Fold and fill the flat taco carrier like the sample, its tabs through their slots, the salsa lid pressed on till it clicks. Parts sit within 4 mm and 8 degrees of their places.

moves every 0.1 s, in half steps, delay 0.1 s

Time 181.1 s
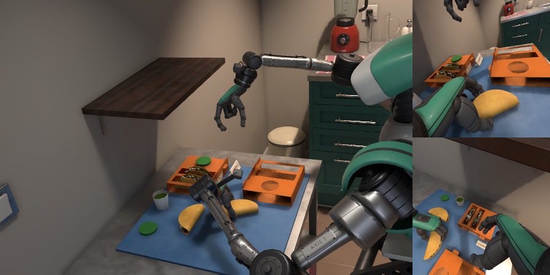C527 R509652561510589456408525530056t515512624i524582625m506582626r490540566l479539560e610622584 L502700515537592510511507401053t515493625i524422625m506429626r490460566l479461559e522670412

Li499504500m500505499r500500497l501500497
Lt500491499i499505499m500506498r500500497l501500497
Lr500500497
R497500494 L500484500r500500497l500500498
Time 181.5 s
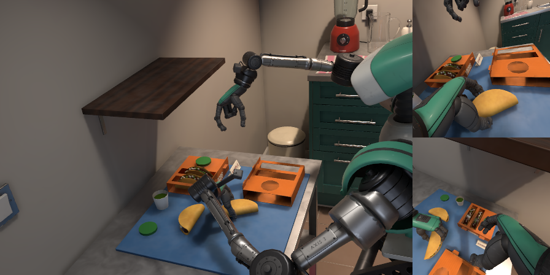C527 R509652561510589456408525530056t515512624i524582625m506582626r490540566l479539560e610622584 L502700515537592510511507401049t515490625i523424625m506429625r490460562l479461555e522670412

R489500484 L502458501m500505499r500500497l500500498
R482498475 L502430504504496505500
R483498474 L504418509512492512500t501491500r500499497l500499498e490474485
R488498481 L506414513518488517500
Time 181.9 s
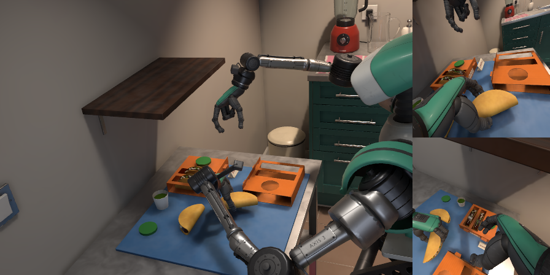C527 R507652557510589456408525530056t515512624i524582625m506582626r490540566l479539560e608622583 L503691516534593513513509401048t515490624i523425625m506429625r490460559l479461553e521668412

L509412517520484521500
R499500497 L510418522522482522500
L509428524524482523500r500499499l500499499
L509444524524482523500
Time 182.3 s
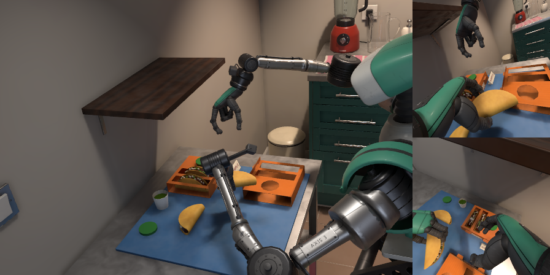C527 R506652555510589456408525530056t515512624i524582625m506582626r490540566l479539560e606622582 L503674520518594529521525405048t515490625i523425625m506429625r490459557l479460552e520664407

L507462520523482525500
L508478518523482525500i500503500r499498499l500499500
L509488517524482523500
L510492518524482523500
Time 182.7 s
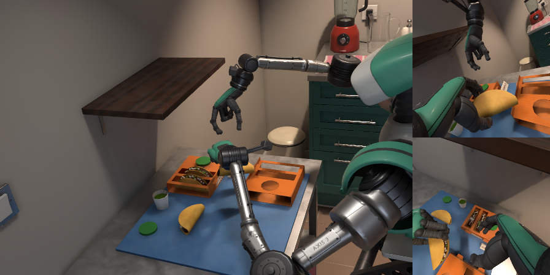C527 R506652555510589456408525530056t515512624i524582625m506582626r490540566l479539560e606622582 L504667526495589546527546415048t515490625i524425625m506429625r490457556l478458551e522665404

L510496518523482525500
L509500519523484525500
L508502521524484526500
L508504521524482526500
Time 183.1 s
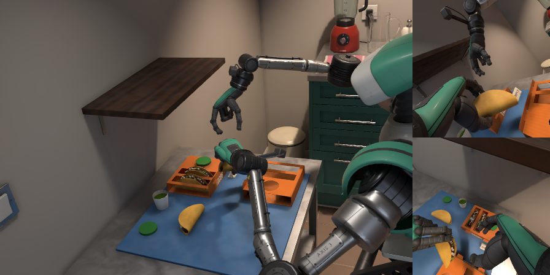C527 R506652555510589456408525530056t515512624i524582625m506582626r490540566l479539560e606622582 L505666530474577558527563427048t515490625i524425625m506429625r490457556l478458551e527674405

L509504519523482525500
L508504518523482525500
L507502520523482525500
L507504523523480525500
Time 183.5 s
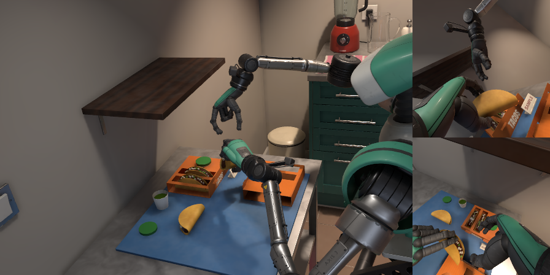C527 R506652555510589456408525530056t515512624i524582625m506582626r490540566l479539560e606622582 L506666534455562565523578442048t515490625i524425625m506429625r490457556l478458551e537688410

L508504526524480526500
L510506527524482526500e596570554
L510504527524482526500e607562558
L507506523521482524500e612550561
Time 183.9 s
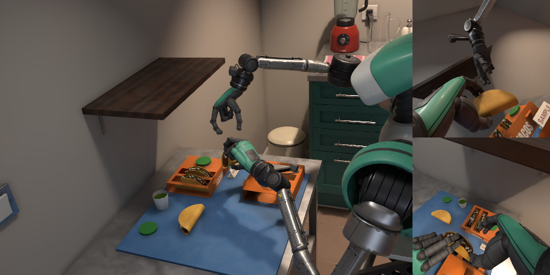C527 R506652556510589456408525530056t515512624i524582625m506582626r490540566l479539560e606622582 L506666540438541566515590459048t515490625i524425625m506429625r490457556l478458551e556703421

L507504520520484521500e614538562
L505504515514488515500e589522550
L504504509507494509500e548510528
R500498500
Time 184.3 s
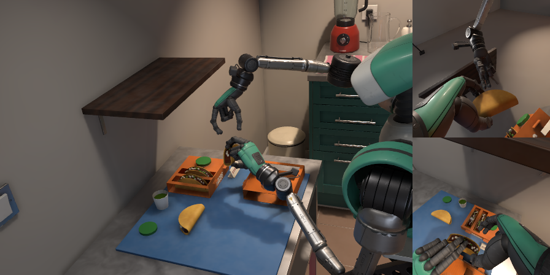C527 R506652556510589456408525530056t515512624i524582625m506582626r490540566l479539560e606622582 L507667543429528564509595469048t515490625i524425625m506429625r490457556l478458551e571708430

hold
hold
hold
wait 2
R500520496500492500500t500504500i500497500m500497500
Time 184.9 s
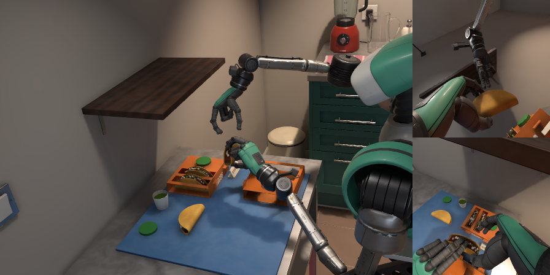C527 R506652556510589456408525530056t515512624i524582625m506582626r490540566l479539560e606622582 L507667543428527564508595469048t515490625i524425625m506429625r490457556l478458551e573708431

R501538491502484501500t500506500i500495500m500495500
R502548485502484501500i500495500m500495500
R502542485t500504500i500495500m500495500
R505540484500496500500t500504500i500495500m500495500
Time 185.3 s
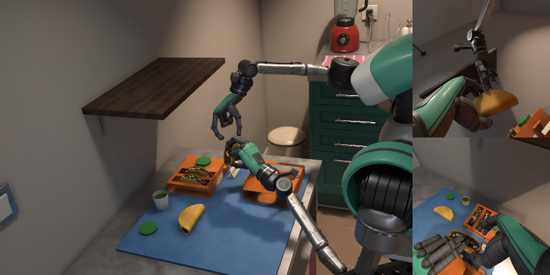C527 R506658554513590458406524523046t515516624i524578625m506578626r490540566l479539560e606625583 L507667543428527564508595469048t515490625i524425625m506429625r490457556l478458551e573708431

R505534484t500504500i500495500m500495500e507508504 L501498498
R504520489t500504500i500496500m500494500
Rt500504500i500496500m500494500
R500500500t500504500i500496500m500494500
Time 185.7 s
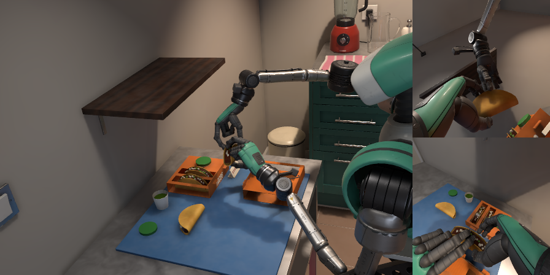C527 R507664551513590458405524521034t515521624i524571625m506570626r490540566l479539560e607627583 L507667543428527564508595469048t515490625i524425625m506429625r490457556l478458551e573708431

Rt500504500i500496500m500494500
Rt500504500i500496500m500494500
Rt500505500i500496500m500497500
Rt499500500i500495500m500500499
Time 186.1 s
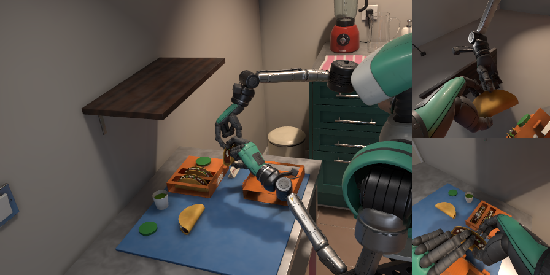C527 R507665551513590458405524522026t516525625i524567625m506565626r490540566l479539560e607627583 L507667543428527564508595469048t515490625i524425625m506429625r490457556l478458551e573708431

Rt500504499i500499500m500497499l500500499
Rt500508498i499498499m500494498r500500498l500500498
Rt500509498r500500497l501500497
Rt500509498i499497499m500494498r500500497
Rr500500497l501501497
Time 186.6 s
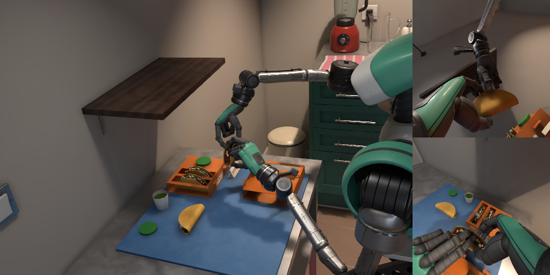C527 R507665551513590458405524522024t515525624i523566625m506564626r490540564l479539558e607627583 L507667543428527564508595469048t515490625i524425625m506429625r490457556l478458551e573708431

Rr500500497
Rr500500497l500500498
Rr500500497l500500498
Lt500495500i500502500m500502500
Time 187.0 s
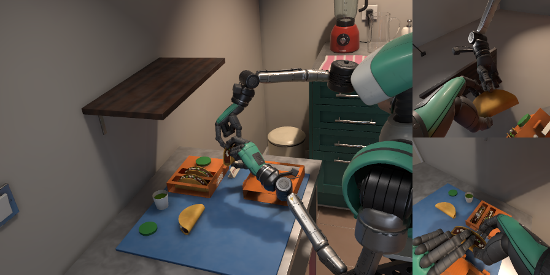C527 R507665551513590458405524522024t515526624i523566625m506564626r490540561l479540555e607627583 L507667543428527564508595469049t515490625i524425625m506429625r490457556l478458551e573708431

Lt500499500i500501500m500501500
Rr500501499l500501499 Lt500501500i500499500m500499500
Lt500501500i500498500m500498500
Lt500502500i500497500m500498500
Ri500497499r500501499 Lt500502500i500497500m500497500
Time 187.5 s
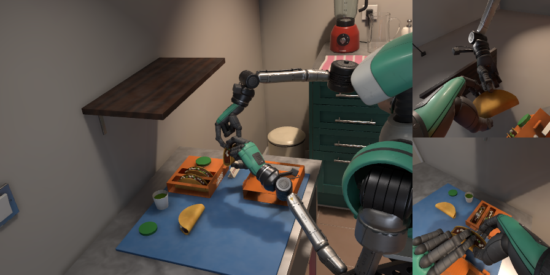C527 R507665551513590458405524522024t515526624i523566625m506563626r490541559l478541553e607627583 L507667543428527564508595469052t515492625i524423625m506428626r490457556l478458551e573708431

Lt500507500i500490500m500488500r500502504l501502502
Lt500511500i500486500m500481500r500501503l500501503
Li500487500m500483500r500502507l501502506
Lt500503500r500500504l500501504
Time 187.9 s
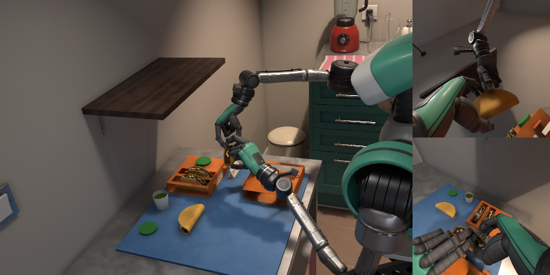C527 R507665551513590458405524522023t515526624i523565625m506563626r490542558l478541553e607627583 L507667543428527564508595469071t515500625i524413626m506415626r490458559l478459553e573708431

Lt500498500r500500504
Lt500497500r500500502l500500502
Lr500500502l501501502
Ll501500502
Lr500501501
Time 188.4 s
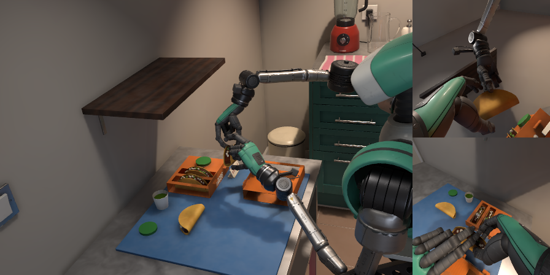C527 R507665551513590458405524522023t515526624i523565625m506563626r490542558l478541553e607627583 L507667543428527564508595469080t515501625i524406626m506406626r490459565l479461559e573708431

Lr500501501
L510496492e490500485
L526488476e477498461
R501498503499496502500 L537484461498500499500e472494444
R498498508501488503500 L532486454499498495500e481494445
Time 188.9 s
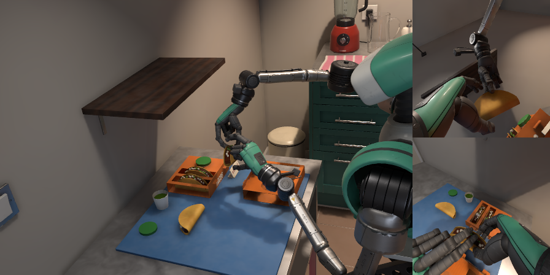C527 R507665551513590458405524521023t515526624i523565625m506563626r490542558l478541553e607628583 L510665540428527564508595469080t515501625i524406626m506406626r490460566l479461559e570707425

R505500508501480505500 L509496457497498485500
R518500501504470509500 L482506464495496474500
R530500497503464511500 L462514470491496467500
R536500491503462511500 L453518473491494464500
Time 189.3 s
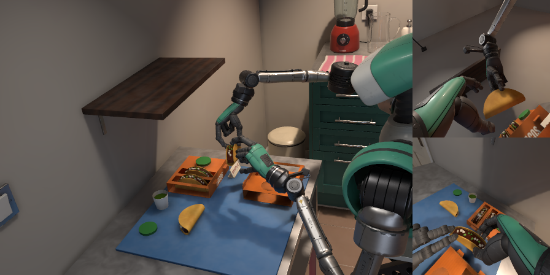C527 R508665552515591461403520509023t515526624i523565625m506563626r490542558l478541553e608629584 L511665532430536562518593467081t515501625i524406626m506406626r490460566l479461559e566706418

R536498491503462511500 L450518471491494464500
R534498490506460510500 L448518470492494463500
R530498492506462510500 L447518471492496463500
R527500493503462511500e510506506 L447518471492496463500
